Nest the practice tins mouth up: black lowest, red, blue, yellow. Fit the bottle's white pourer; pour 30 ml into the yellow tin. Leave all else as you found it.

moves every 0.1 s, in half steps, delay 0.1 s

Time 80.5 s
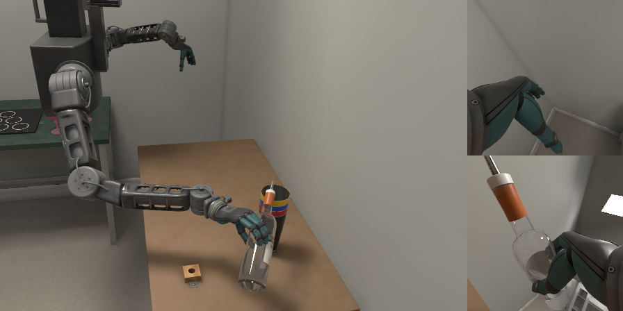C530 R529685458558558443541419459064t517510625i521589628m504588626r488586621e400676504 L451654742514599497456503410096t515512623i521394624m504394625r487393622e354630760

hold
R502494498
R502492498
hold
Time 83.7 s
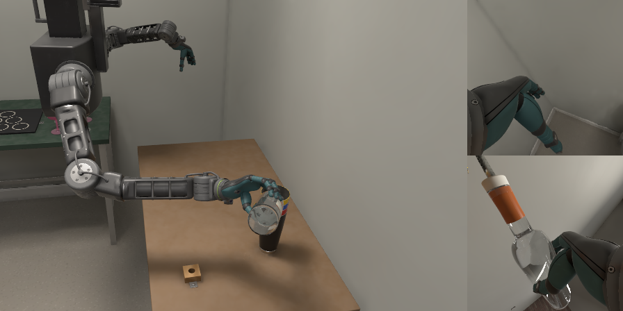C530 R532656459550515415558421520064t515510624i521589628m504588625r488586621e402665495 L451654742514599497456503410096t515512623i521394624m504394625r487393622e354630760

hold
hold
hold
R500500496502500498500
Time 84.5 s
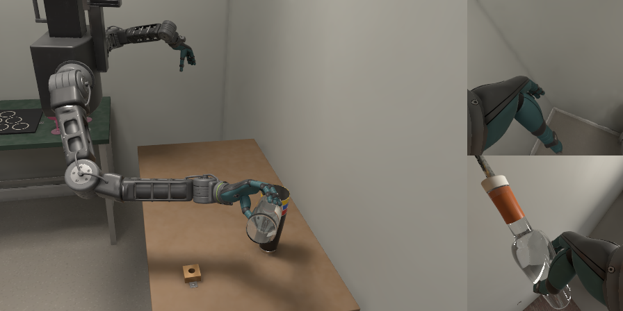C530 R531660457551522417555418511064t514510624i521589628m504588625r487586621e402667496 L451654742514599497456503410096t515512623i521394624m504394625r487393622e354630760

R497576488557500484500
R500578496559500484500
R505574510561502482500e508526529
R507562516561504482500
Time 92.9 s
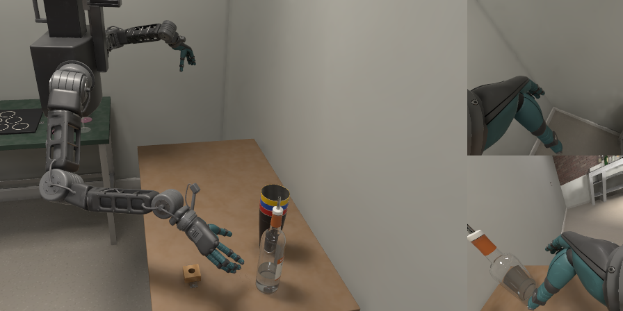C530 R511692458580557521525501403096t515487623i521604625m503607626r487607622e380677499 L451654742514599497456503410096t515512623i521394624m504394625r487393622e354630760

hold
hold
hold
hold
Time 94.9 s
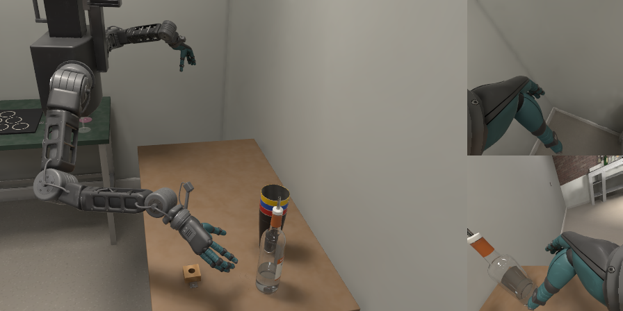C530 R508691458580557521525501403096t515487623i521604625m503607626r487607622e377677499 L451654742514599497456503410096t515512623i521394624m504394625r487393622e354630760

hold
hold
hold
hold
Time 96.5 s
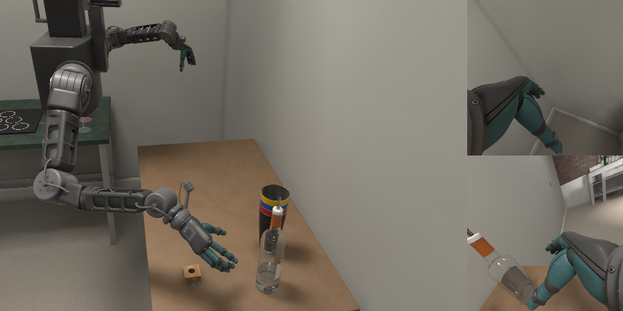C530 R508691458580557521525501403096t515487623i521604625m503607626r487607622e377677499 L451654742514599497456503410096t515512623i521394624m504394625r487393622e354630760

hold
hold
hold
hold
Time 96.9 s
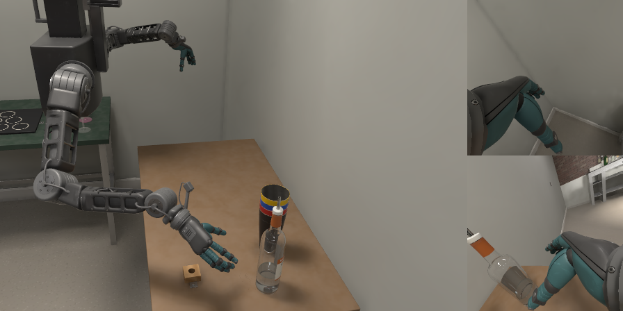C530 R508691458580557521525501403096t515487623i521604625m503607626r487607622e377677499 L451654742514599497456503410096t515512623i521394624m504394625r487393622e354630760

done
